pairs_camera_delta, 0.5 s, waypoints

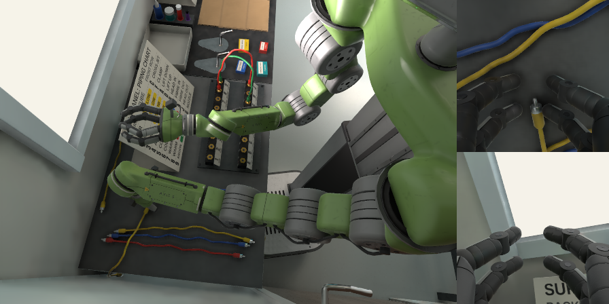R -273 -75 743, -99 0 -13, -7 -82 57, 22, tips 19 -19 147, 18 19 147, -18 19 147, -18 -19 147. L -273 168 958, -3 39 92, 87 46 -17, 26, tips 19 21 146, 18 -21 147, -18 -19 147, -18 19 147. Base. Camera 1776, 3 -39 -92

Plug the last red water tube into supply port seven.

R: position x=+0 y=+0 z=+0 grip=-1 thumb thumb_x=+0 thumb_y=+0 thumb_z=+0 index index_x=+0 index_y=+0 index_z=+0 middle middle_x=+0 middle_y=+0 middle_z=+0 ring ring_x=+0 ring_y=-1 ring_z=+0 | L: position x=-13 y=+8 z=-46 rotation rx=-1.6 ry=-1.0 rz=+0.5 grip=-3 thumb thumb_x=+0 thumb_y=-1 thumb_z=+0 index index_x=+0 index_y=+2 index_z=+0 middle middle_x=+0 middle_y=+0 middle_z=+0 ring ring_x=+0 ring_y=+0 ring_z=+0 | base forward=+0 left=+0 turn_left=+0.0
